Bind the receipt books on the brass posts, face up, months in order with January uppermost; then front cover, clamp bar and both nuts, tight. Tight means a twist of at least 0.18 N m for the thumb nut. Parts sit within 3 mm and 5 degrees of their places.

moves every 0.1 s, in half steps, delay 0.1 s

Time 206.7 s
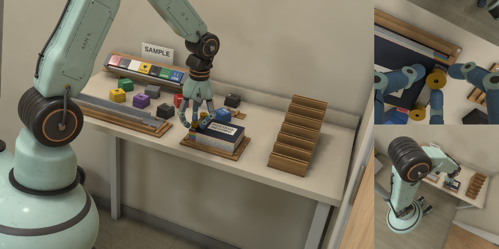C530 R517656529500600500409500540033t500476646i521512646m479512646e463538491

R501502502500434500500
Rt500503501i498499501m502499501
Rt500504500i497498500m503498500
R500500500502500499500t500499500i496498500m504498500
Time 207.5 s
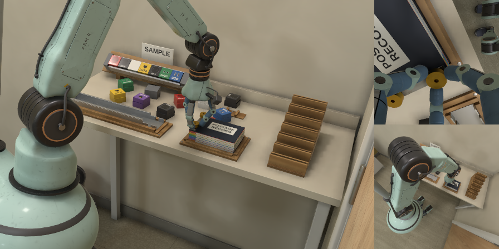C530 R517657529500600500400500491022t500480647i516509647m484509647e463538491

R500500500500546500500t500511495i486492492m514492492
R499500498500588500500t500511495
R499500498500606500500
R499500498500610500500t500513494i484492491m516491491
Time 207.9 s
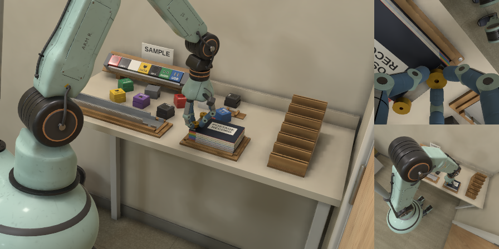C530 R517657529500600500403500524020t500482646i516508646m485509646e463538491

R499500498500610500500t500515493i482491490m518489489
R497498499501610502500t500516492i481490488m519489488
R497498499501612502500
R497500499500612500500i481491489
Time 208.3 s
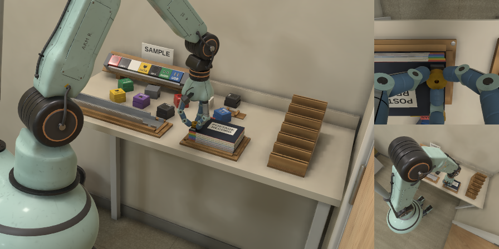C530 R517657529500600500452500588019t500482646i515508646m485509646e463538491

R497498499500610500500m519488488
R498498501502610499500
R498500501502612499500
R498498501500612500500
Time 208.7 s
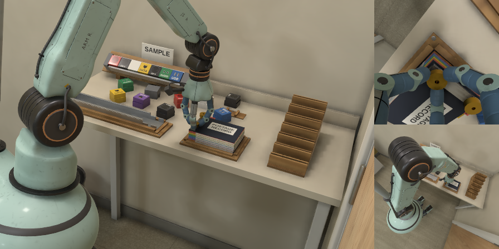C530 R517657529500600500532500595019t500483646i515509646m485509646e463538491

R498498501501612502500
R498500501501612502500
R500498500500612500500
R498498501500610500500
